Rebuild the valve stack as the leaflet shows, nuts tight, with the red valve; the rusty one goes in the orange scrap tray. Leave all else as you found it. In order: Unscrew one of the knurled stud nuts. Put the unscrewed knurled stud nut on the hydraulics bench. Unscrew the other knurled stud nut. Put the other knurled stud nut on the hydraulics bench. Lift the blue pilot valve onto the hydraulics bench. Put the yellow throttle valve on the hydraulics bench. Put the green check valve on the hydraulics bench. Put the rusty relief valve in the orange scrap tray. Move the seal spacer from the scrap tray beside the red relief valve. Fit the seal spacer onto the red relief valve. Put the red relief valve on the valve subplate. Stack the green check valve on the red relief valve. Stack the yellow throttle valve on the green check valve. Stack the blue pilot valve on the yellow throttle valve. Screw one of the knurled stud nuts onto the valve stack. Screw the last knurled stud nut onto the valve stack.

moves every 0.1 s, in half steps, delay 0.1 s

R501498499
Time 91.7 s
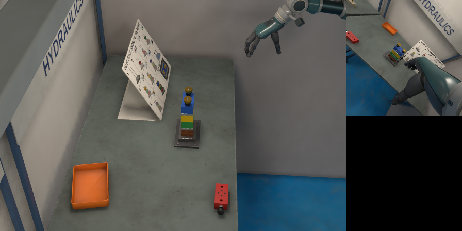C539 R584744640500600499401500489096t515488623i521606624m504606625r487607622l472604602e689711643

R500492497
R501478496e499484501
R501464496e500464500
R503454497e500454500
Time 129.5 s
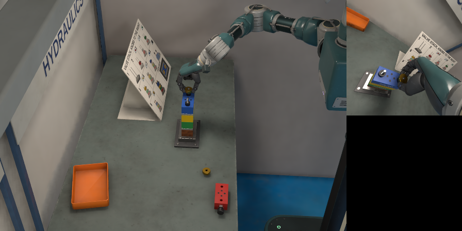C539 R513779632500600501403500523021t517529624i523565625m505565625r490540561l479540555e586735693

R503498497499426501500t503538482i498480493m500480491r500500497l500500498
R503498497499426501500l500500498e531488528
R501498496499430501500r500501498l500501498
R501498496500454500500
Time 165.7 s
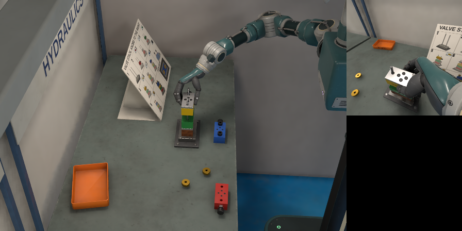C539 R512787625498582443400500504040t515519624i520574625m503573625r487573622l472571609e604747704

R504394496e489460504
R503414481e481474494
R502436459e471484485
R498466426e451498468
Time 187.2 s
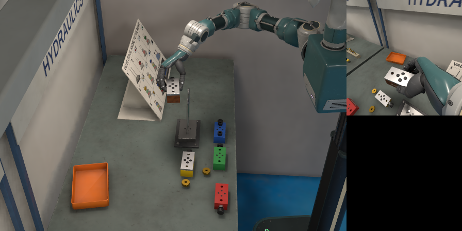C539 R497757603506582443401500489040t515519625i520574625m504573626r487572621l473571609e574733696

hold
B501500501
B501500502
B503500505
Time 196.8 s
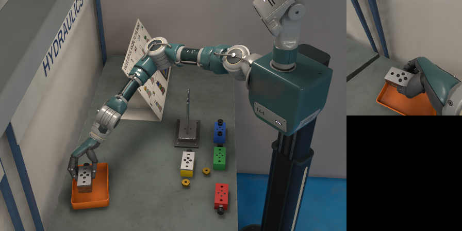C539 R419809544508582443401500486040t515519624i521574625m504573626r487572622l473572609e488741637

R516550512
R509550505
R507540498
R506526500
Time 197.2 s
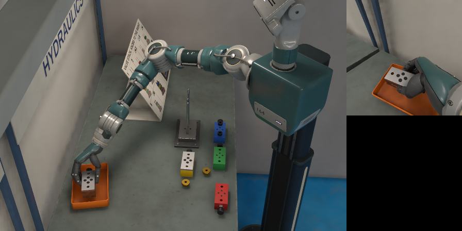C539 R420820546510582443402499482040t514519624i521574625m504573626r487573622l473572609e488745636

R506508500
hold
hold
hold
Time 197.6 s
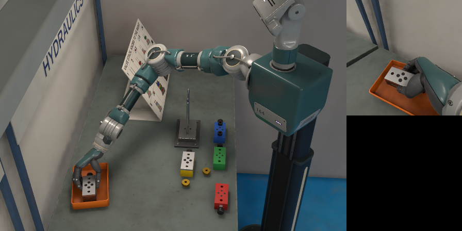C539 R420823545509582443402499482040t515519624i521574625m504573626r487573622l473572609e488747635

Rt506546480l500498500
hold
hold
R506496500t502525494i499487497m500493498r500497499l500499500
Rt499500500i500499500m500499500r500501500l500501500
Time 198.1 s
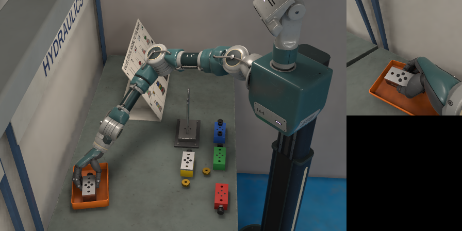C539 R420823545509582443402499483040t515519624i521574625m504573626r487572622l472571609e488746635

Rt500499500i500501500m500501500
Rt500499500i501501500m500502500r500502500l500502500
Rt500500499i500502500m500502500r500503500l500503500
R507502501503500500500t500499500i500502500m500503500r500503500l500504500
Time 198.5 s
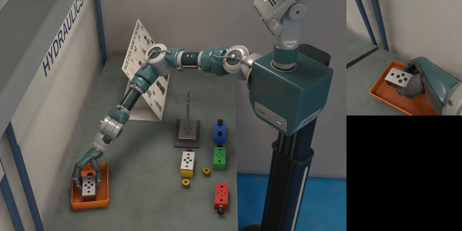C539 R420822545509582443402499483045t514516625i521576626m504575626r487574622l472572609e488746635

R507500498507500501500t500492499i500508499m500507499r500508500l500509500
R505498497510500501500t501489500i500513500m500511499r500512500l500513500
R507496495513500501500r500511500l500511500
R505494497514502502500t500496500i500504500r500505500
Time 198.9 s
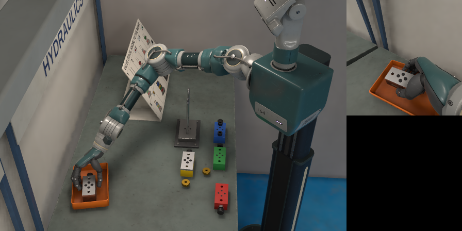C539 R421823545509584446402499483059t515509624i521584625m503583626r487583622l472583610e488746635

R505494497516502503500i500499500l500502499
R505494497519502503500t500501500
R505494494519502503500
R505494494520504502500l500503499
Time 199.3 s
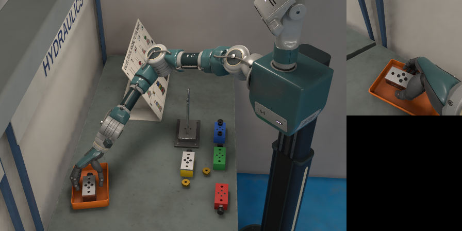C539 R421822545507589456401500484067t515506624i521588625m503587625r487588622l473587610e487746634

R504494496520504502500
R504494496520502504500
R504496496520502504500
R504494496519502503500
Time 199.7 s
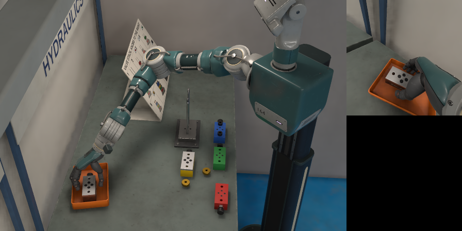C539 R421821545505595468401500486066t515506624i521588626m503587625r487588622l473588610e485747631

R504494496520502502500
R504494496520502502500
R502494494519502503500
R503494497519502503500
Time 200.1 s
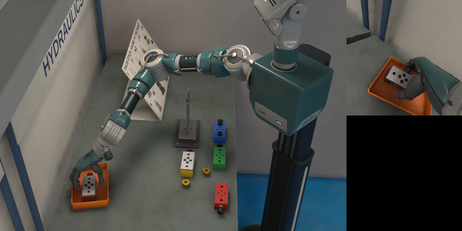C539 R421821544503598482401500487066t515506624i521587626m503587625r487588622l473588610e484748627

R504496496519502503500
R504494496519502503500
hold
hold
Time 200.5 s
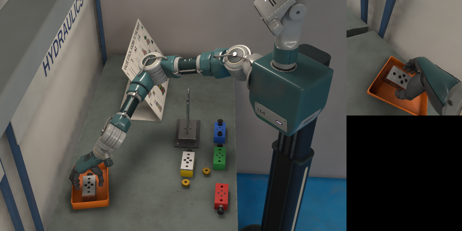C539 R421820544501600495401500489066t515506624i521587626m503587625r487588622l473588610e482748622

hold
hold
hold
hold
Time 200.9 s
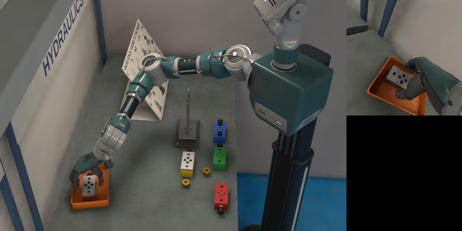C539 R421820544500600496401500489066t515506624i521587626m503587625r487588622l473588610e482748622

hold
hold
hold
R501500501
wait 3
R501498499501502501500t500506500i500496500m501495500r500495500l499498500
R501500499503504500500l499498500
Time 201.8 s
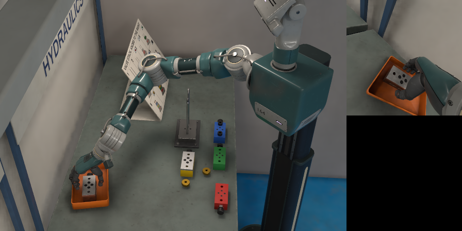C539 R421820544500600496401500489066t515506624i521587626m504587625r487587622l473588610e482748622

Rt500506500i500496500m500495500r500495500l499499499e497496495
Rt500505500i500495500m500495500r500495500l499502498
Rt500504500i500495500m500495500r500495500
Rt500504500i500495500m500495500r500495500
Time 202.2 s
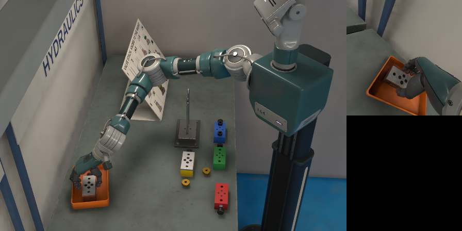C539 R421820544500600497400500491052t515514624i521581626m504580625r487580622l473584610e481748621

Rt500504500i500495500m500495500r500495500l500497500
R503498500t500504500i500495500m500495500r500495500l500494500
Rt500499500i500495500m500495500r500495500
Ri500494500m500501500r501500500l500496500
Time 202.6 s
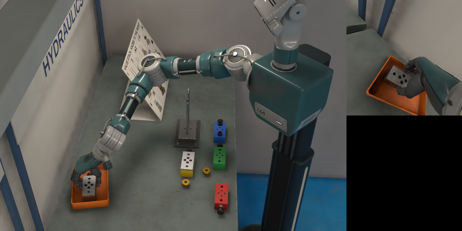C539 R421820544500600497400500491044t515516624i521575626m504575626r487575622l472580609e481748621

R503498500t500505499i500498499m500499499r500499500l500492500
R503496500t500513499i500497499m500498499
R503484500t501517498i500494499m500496499r500498499
R504470498t500515498i500493499m500496499r500497499
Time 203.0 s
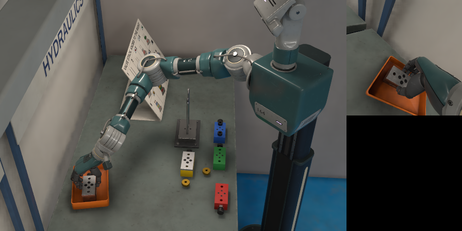C539 R420819544501600497400500491042t516518624i521575625m504575625r487574622l472572609e481748621

R508452499i500491499m500494499l500498500
R514444499500496500500r500498500
R521454497500488500500
R528474495500478500500t500515497
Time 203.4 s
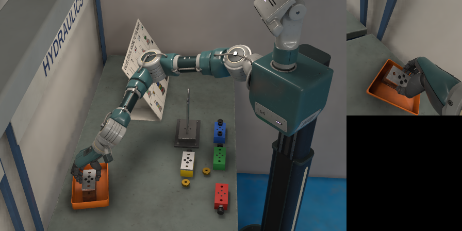C539 R422811544500600497401500489041t516518624i521574626m504574625r487574622l472570609e481745623

R542490495499470499500
R553496494499464499500
R560498492500462500500
R560498492500460500500
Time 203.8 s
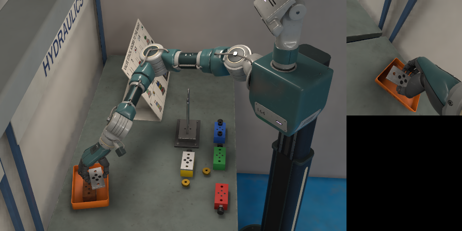C539 R430809543501600497405500468041t516518624i521574626m504574625r487574622l472570609e483742629

R560498492500460500500
R559496491500460500500
R559496491500460500500
R559496491499460499500
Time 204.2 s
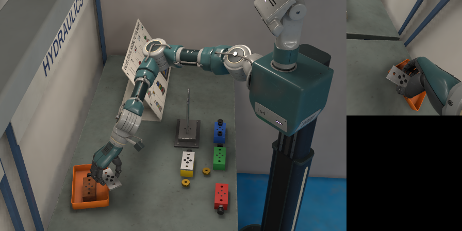C539 R442809541501600498418500442041t516518624i521574626m504574625r487574622l472570609e485740634

R560498492499460499500
R563498492500460500500t499514498r501497499e505484512
R560498492501460499500
R559496491501462499500
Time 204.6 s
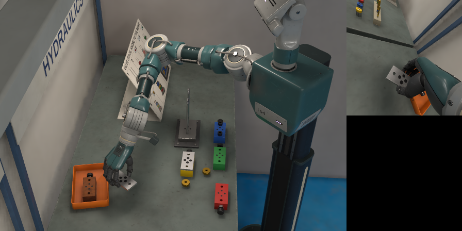C539 R455808539502600498441500419041t515517625i521574626m504574625r488574621l472570609e487737638

R560498492500462500500
R560496492499460499500t499516497m500496499r500499500
R560498492499460499500
R559496491500460500500
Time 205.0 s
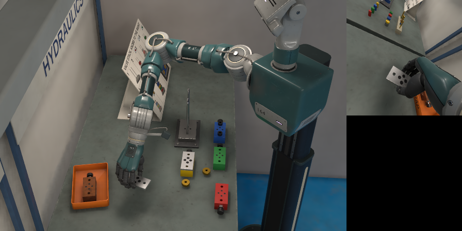C539 R465808538503600499462500408041t515517624i521574626m504574625r488574621l472570609e488736639

R562498491500460500500
R562496491500460500500
R562498491501460499500
R560498492501460499500
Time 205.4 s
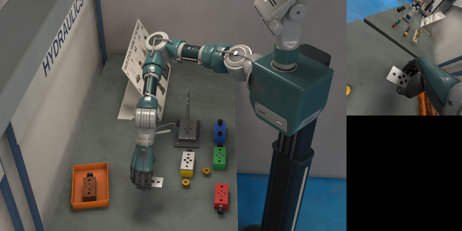C539 R477808536503600500489500401041t515518624i521574626m504574625r488574622l472570609e488736639

R559498491499460499500
R560498492500460500500t501515497
R560498492500460500500
R562496491500460500500
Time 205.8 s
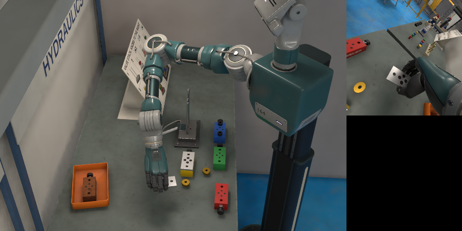C539 R491808534503600501521500402041t515518624i521574626m504574625r488574622l472570609e486738636

R560496492501460499500
R562498491501460499500e487508475
R559498491500462500500e487506472
R559498491500462500500
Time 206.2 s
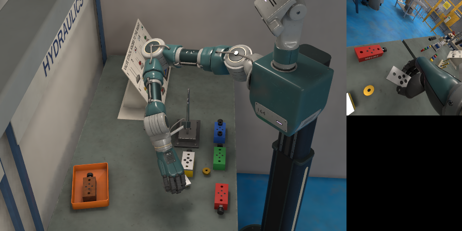C539 R501807533503600502545500411041t515518624i521574626m504574625r488574622l472570609e484739633

R560498492500460500500
R558496492500462500500
R538496493500476500500
R515498498
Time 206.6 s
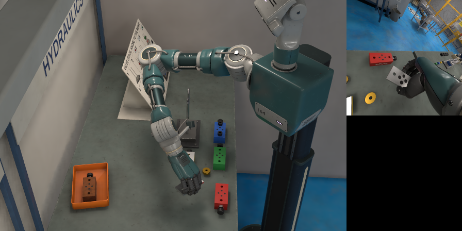C539 R512807531502600502567500426041t515518624i521574626m504574625r488574622l472570609e482742626

hold
hold
hold
hold
R504500498
